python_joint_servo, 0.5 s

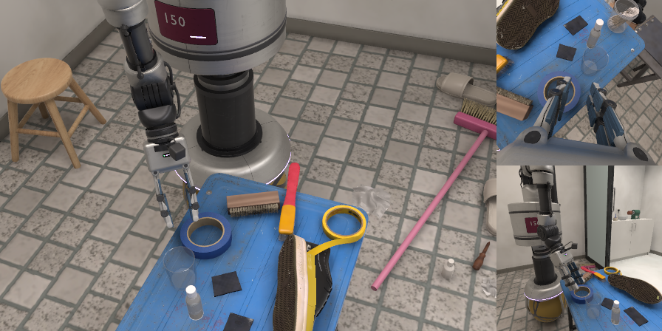R joints -5 82 106 153 39 -7, 483 111 102, 42 32 -85, 60 -80 0, 39. Torso joints 76. Camera 1115 563 986, -64 -29 -71, -37 93 -5
arm.servo_j([-0.085, 1.428, 1.855, 2.678, 0.681, -0.121])
arm.gripper.move(0.039)
torso.move(0.076)

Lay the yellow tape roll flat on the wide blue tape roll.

arm.servo_j([-0.094, 1.579, 1.673, 2.667, 0.653, -0.096])
